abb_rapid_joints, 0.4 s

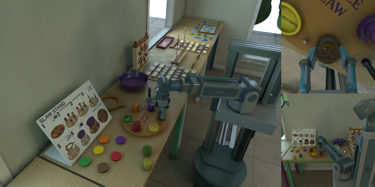R joints 60 97 34 27 0 -97 -6, 309 -448 59, 0 0 -100, -81 -59 0, 50. Torso joints 530. Base. Camera 1331 -120 971, -74 -35 -58, -43 91 0
MoveAbsJ [60.1,97.3,34.3,27.4,0.2,-97.2,-6.4], vmax, fine, tool0;
g_MoveTo 50.0;
Set_torso [530.3];
Set_base [0.0,0.0,0.0];

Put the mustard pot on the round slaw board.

MoveAbsJ [60.1,97.2,34.1,27.2,0.2,-97.1,-6.4], vmax, fine, tool0;
g_MoveTo 66.5;
Set_base [0.1,0.0,0.0];
